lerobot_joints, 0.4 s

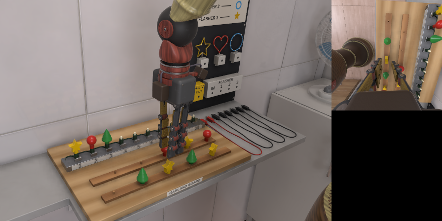R joints -31 15 27 106 1 32 -78, 458 256 111, 0 1 -100, 95 31 0, 30. Torso joints 251. Camera -124 525 518, 82 -36 -45, -38 -92 5
{"j1.pos": -30.7, "j2.pos": 14.9, "j3.pos": 26.9, "j4.pos": 105.8, "j5.pos": 0.6, "j6.pos": 32.1, "j7.pos": -77.7, "grip.pos": 23, "t1.pos": 250.6}

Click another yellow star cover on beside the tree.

{"j1.pos": -30.7, "j2.pos": 15.4, "j3.pos": 27.2, "j4.pos": 105.7, "j5.pos": 0.5, "j6.pos": 31.8, "j7.pos": -77.8, "grip.pos": 23, "t1.pos": 250.6}
